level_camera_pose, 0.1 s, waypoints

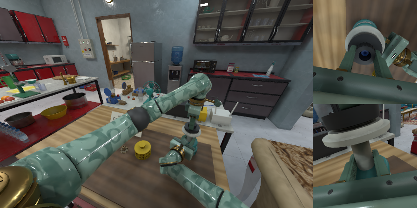R 186 434 421, 65 5 76, 76 0 -65, 33. L 182 339 417, 1 100 0, -45 1 -89, 38. Base. Head 35 28. Camera 529, 0 47 88, 100 0 0
R547609355565505576576500435033 L545585354501600500455501411038 B500500500 E500500

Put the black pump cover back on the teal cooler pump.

R547610355565506576576500435023 L545585354501600499456500410028 B500499500 E500501
